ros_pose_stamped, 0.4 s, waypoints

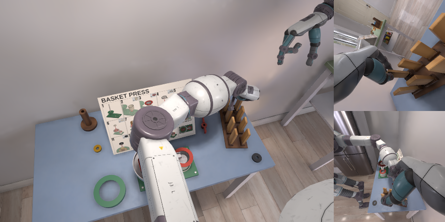R 553 -484 457, -50 28 -82, 49 87 0, 57, tips 21 5 153, 21 111 154, 9 54 93. L 662 -450 128, 43 -23 -88, 47 88 0, 4, tips 22 -46 153, 30 -71 154, 6 -70 155. Base. Camera 248 231 1018, 48 -28 -83, -48 -88 3
right_pose: {position: {x: 0.5528, y: -0.4836, z: 0.4569}, orientation: {x: -0.241, y: -0.924, z: -0.076, w: 0.288}}
right_gripper: {position: 0.0572}
right_thumb: {thumb_x: 0.0215, thumb_y: 0.0049, thumb_z: 0.1528}
right_index: {index_x: 0.0211, index_y: 0.1109, index_z: 0.1542}
right_middle: {middle_x: 0.0088, middle_y: 0.0541, middle_z: 0.0928}
left_pose: {position: {x: 0.6621, y: -0.4505, z: 0.1279}, orientation: {x: 0.235, y: 0.939, z: -0.060, w: 0.242}}
left_gripper: {position: 0.0044}
left_thumb: {thumb_x: 0.0218, thumb_y: -0.0461, thumb_z: 0.1534}
left_index: {index_x: 0.0297, index_y: -0.0714, index_z: 0.1542}
left_middle: {middle_x: 0.0058, middle_y: -0.0704, middle_z: 0.1550}
base: {forward: 0.0000, left: 0.0000, turn_left: 0.000}

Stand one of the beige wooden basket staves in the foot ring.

right_pose: {position: {x: 0.5527, y: -0.4833, z: 0.4572}, orientation: {x: -0.240, y: -0.924, z: -0.076, w: 0.288}}
right_gripper: {position: 0.0574}
right_thumb: {thumb_x: 0.0216, thumb_y: 0.0047, thumb_z: 0.1528}
right_index: {index_x: 0.0211, index_y: 0.1110, index_z: 0.1542}
right_middle: {middle_x: 0.0088, middle_y: 0.0541, middle_z: 0.0929}
left_pose: {position: {x: 0.6679, y: -0.4459, z: 0.1904}, orientation: {x: 0.248, y: 0.937, z: -0.062, w: 0.237}}
left_gripper: {position: 0.0000}
left_thumb: {thumb_x: 0.0236, thumb_y: -0.0646, thumb_z: 0.1472}
left_index: {index_x: 0.0290, index_y: -0.0605, index_z: 0.1505}
left_middle: {middle_x: 0.0063, middle_y: -0.0627, middle_z: 0.1518}
base: {forward: -0.0001, left: 0.0000, turn_left: 0.000}
